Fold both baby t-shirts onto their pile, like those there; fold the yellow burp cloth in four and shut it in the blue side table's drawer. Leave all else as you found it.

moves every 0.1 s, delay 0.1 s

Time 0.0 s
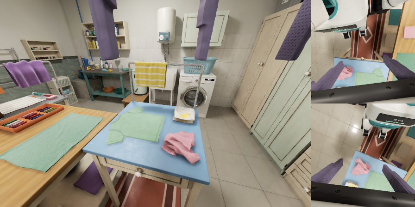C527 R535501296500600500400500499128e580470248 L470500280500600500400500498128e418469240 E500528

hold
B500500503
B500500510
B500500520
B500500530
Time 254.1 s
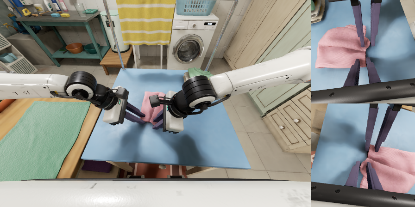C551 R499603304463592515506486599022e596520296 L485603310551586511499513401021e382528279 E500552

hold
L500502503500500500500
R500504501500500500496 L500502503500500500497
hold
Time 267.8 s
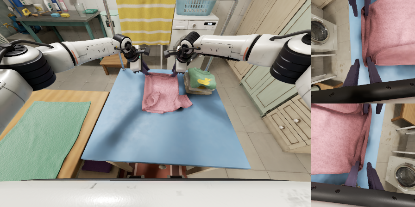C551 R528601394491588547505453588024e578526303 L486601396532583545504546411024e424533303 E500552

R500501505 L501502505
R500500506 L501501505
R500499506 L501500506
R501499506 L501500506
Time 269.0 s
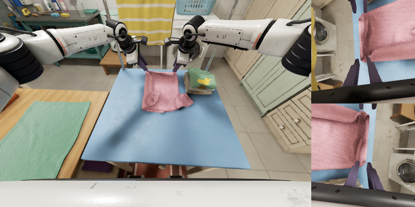C551 R528589390493590544515458589024e579520302 L483589392532585542503543410024e421527302 E500552

R501487477491513504500 L486487478494502499500
R501487478492513505500 L485487478494502499500
R501488478492513505500 L485488478494501499500
R502489478492513504500 L487489479494501499500
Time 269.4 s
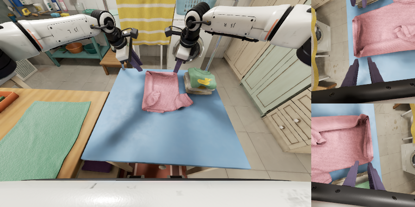C551 R529584380494594534536470589028e581516301 L477583382534588534502535406029e411523299 E500552

R502492478493513503500 L488491479495501500500
R503495479494515503500 L489495478496501500503
R504497479494516502500 L491498478497501500500
R505499479494517501500 L492499479498501499500
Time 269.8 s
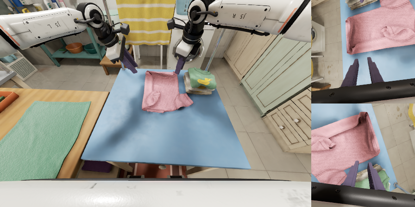C551 R530580370496597525556481581028e584512299 L472580372535589528501529404029e403521295 E500552

R505500480494517501500 L491500478497500499500e484494489
R505501480495516502500e505493496 L491500478497500500500e485495489
R505501479495516502500 L492500478498501500500e486497490
R504499479495517501500 L492501478497501500500e485501489
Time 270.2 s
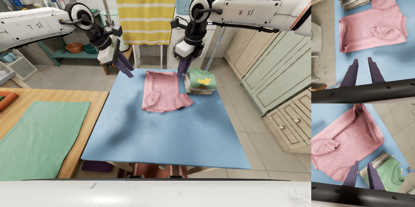C551 R532580361499598518575489565028e586509297 L468580363536590525501526403032e396519289 E500552

R505500479494517501500 L492501478e486500489
R505500480494516502500 L492501478497501500500
R505501480495516502500 L492499478497501500503
R505502481495517501500 L491500479497500499500
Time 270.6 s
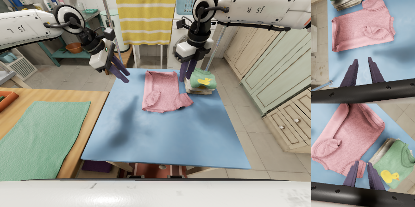C551 R534580352500600510590495544028e589507295 L464580353536591521500522403032e389519284 E500552

R506505484495516501500 L491500479497500499500
R506508487497515501503 L492500478498501500500
R507510488498516501500 L492500478498501500500
R507511489498516501500 L492500478497501500500
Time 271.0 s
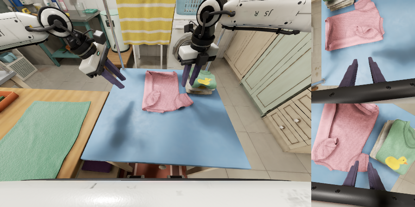C551 R537583345500600504598499520028e593507294 L461580343537591518500520402035e383519278 E500552

R507512490498515500500 L492500478497501500500
R508513491498515500500 L492500478497501500500
R508513491498516501500 L491500478
R507513490498516501500 L492500479498500500500
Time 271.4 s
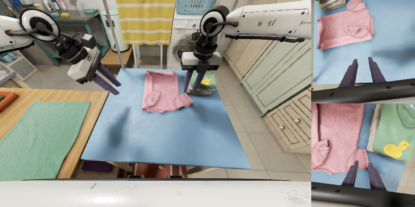C551 R541588341500600501600500496031e597509292 L457580333537592514499516401035e378520272 E500552

R505509493499511500500 L494500484498500499500
hold
R501501500500501500500
R500500500
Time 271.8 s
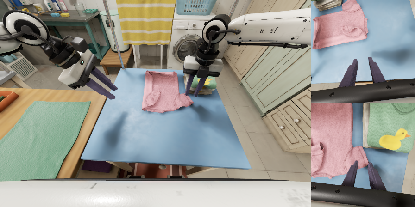C551 R542591338500600500599500483031e599510291 L455580328538591513499514401035e374521268 E500552

hold
R500504501500495500500
R501510502500488501500
R501515503500484502500
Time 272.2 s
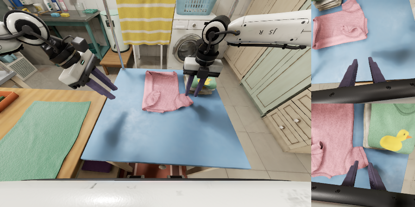C551 R543593338500600500599500488031e599510291 L455580328538592512499514401035e375521268 E500552

R501515503501484503500
R501515503501484503500e503506500
R502515503501484502500e502507501
R501513503500488501500
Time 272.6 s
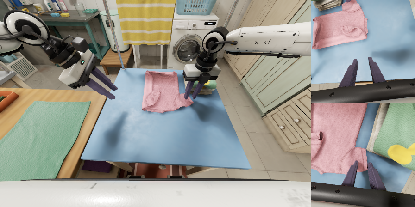C551 R543599340496600500599504513031e601514292 L455580328538592512499514401035e375521268 E500552

R500510501500495501500
R500508500
R501507500500500500494
R500506500
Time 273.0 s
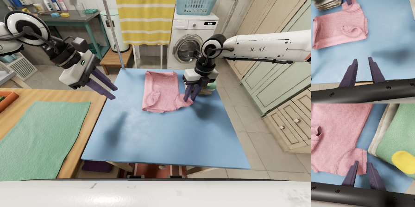C551 R543604340495600500598505521031e601517292 L455580328538592512499514401035e375521268 E500552

R499503500500500500490
R498502499
R499502499500500500496
R499502499
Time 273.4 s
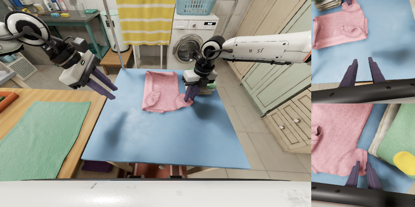C551 R543605340494600500598506521017e601518292 L455580328538592512499514401035e375521268 E500552

R499502500500500499495
hold
R499502499500500500487
hold
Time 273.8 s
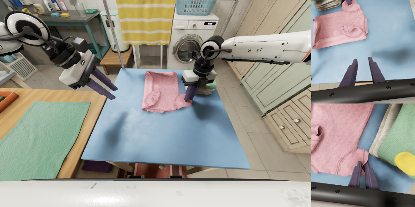C551 R542604340495600500598505521004e600518293 L455580328538592512499514401035e375521268 E500552

R500503499
R499503499
hold
hold
hold
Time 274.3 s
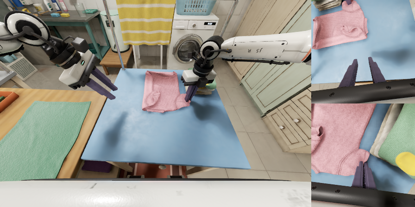C551 R542604340495600500598505521002e600518293 L455580328538592512499514401035e375521268 E500552

R498496499499502500500
R495489499499503500500
R492485500500504499500
R490484501500504499500
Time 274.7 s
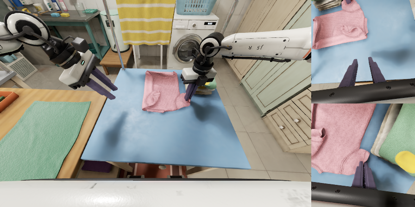C551 R540601340495600500598505518002e600517293 L455580328538592512499514401035e375521268 E500552

R489485501500504500500
R488486501500504500500
R487486500500503500500
R486487500500503500500
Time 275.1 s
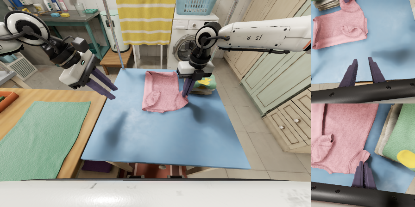C551 R535595340495600500599504512002e596514294 L455580328538592512499514401035e375521268 E500552

R484489501500504500500
R483490501500504500500
R482491501500504500500
R482492500500503500500
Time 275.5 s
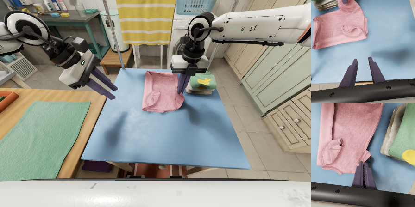C551 R528590340496600500600504507002e591511296 L455580328538592512499514401035e375521268 E500552

R481493500500503500500
R481495501500504500500
R481497501500504500500e483495504
R481498501500504500500
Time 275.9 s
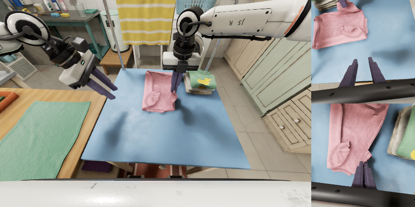C551 R520587341496600500600504501002e584509298 L455580328538592512499514401035e375521268 E500552

R481500501500503500500
R481502500500503501500
R482504500500504501500
R483505501500504500500
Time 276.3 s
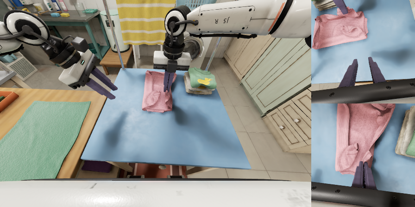C551 R511587341496600501600504496002e577508300 L455580328538592512499514401035e375521268 E500552

R484506501500504500500
R485507501500503500500
R486509501500503500500
R488511500500504500500
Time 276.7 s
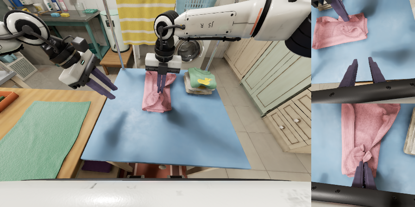C551 R504590341496600500600504491002e570510302 L455580328538592512499514401035e375521268 E500552

R489511500500504500500
R491511500500504500500
R492513500500503500500
R494513501500503500500
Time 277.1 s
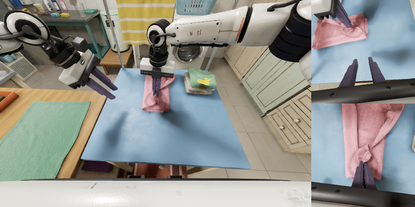C551 R499595341496600500599504485002e565513303 L455580328538592512499514401035e375521268 E500552

R497508501
hold
hold
R499500500500500500510
R498501500500500500511
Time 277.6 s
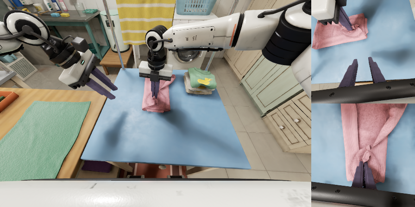C551 R498598341496600500598504483002e564515303 L455580328538592512499514401035e375521268 E500552

R497502500
R497502500500500500515
R496501500
R496500500500500500504
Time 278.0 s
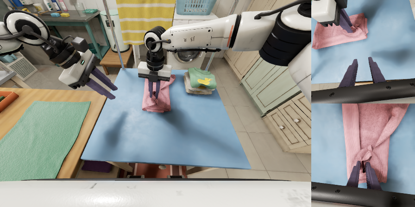C551 R497599341496600500599504483017e563515304 L455580328538592512499514401035e375521268 E500552

R495500500
R495501500
R495500500
R494499500
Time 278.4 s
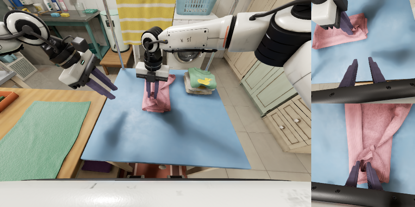C551 R495599341496600500599504483022e561516304 L455580328538592512499514401035e375521268 E500552

R494499500
R494498500
R497492501
R500485502
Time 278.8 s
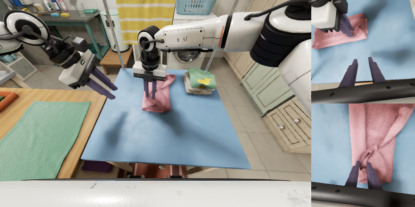C551 R492598341496600500599504483022e558516304 L455580328538592512499514401035e375521268 E500552

R502482502
R502483503
R507486508502500500500
R512490514504499499503
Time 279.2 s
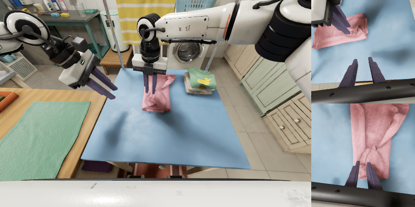C551 R493590343496600501599504483022e558513303 L455580328538592512499514401035e375521268 E500552

R514492517504498499500
R513492518504497500500
R513491518505497500500
R514491518505498500500
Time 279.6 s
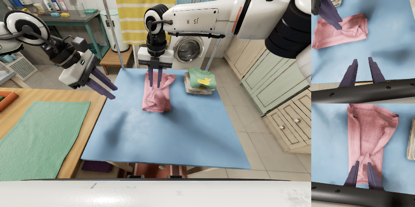C551 R499587350497600507599504487025e562511302 L455580328538592512499514401035e375521268 E500552

R514493517505498499500
R514496518505498499500
R514498518504499500500
R515501517504499500503
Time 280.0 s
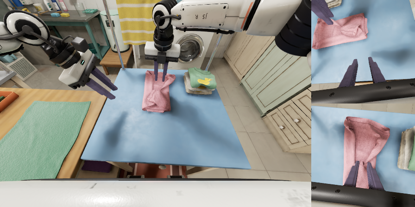C551 R505584358497599514599504490025e565509302 L455580328538592512499514401035e375521268 E500552

R516503518505498499500
R516505518505498499500
R516505518505499499500
R516505518504499499500
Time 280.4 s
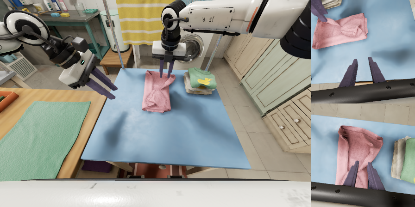C551 R512585366497598521600504493028e569511302 L455580328538592512499514401035e375521268 E500552

R516504518505499500500
R516505518505499500500e508501499
R516505517505499499500
R515504518505498499503
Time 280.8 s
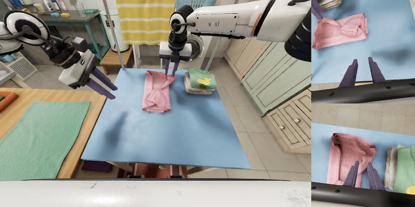C551 R520588374498596528600504495028e572512302 L455580328538592512499514401035e374521268 E500552

R516505518504498500500
R516505517504499500500
R510503510
hold
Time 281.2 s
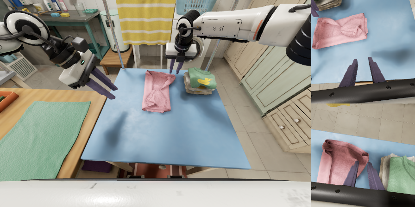C551 R526590382498594534600504497031e575514302 L455580328538592512499514401035e374521268 E500552

hold
hold
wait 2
R501507502500502501500
R503514503499503502500
